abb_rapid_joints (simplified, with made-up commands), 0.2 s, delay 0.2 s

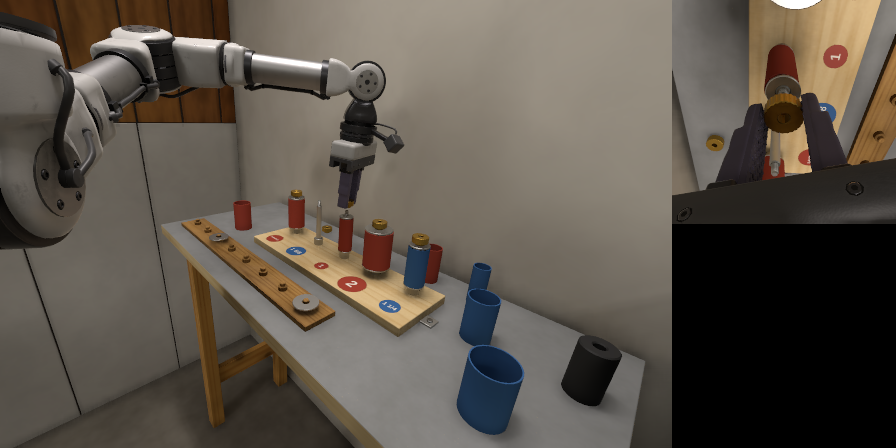R joints -37 110 90 103 74 91 29, 714 -117 150, 1 10 -99, -100 9 -1, 27. Torso joints 586. Base. Camera 137 -335 327, 86 36 -35, 40 -92 4
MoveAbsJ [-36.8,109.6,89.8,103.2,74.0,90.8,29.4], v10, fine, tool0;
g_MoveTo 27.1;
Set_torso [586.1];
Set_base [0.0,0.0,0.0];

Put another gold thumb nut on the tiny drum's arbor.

MoveAbsJ [-36.7,109.3,90.1,103.4,74.4,90.4,29.3], v20, fine, tool0;
g_MoveTo 21.3;
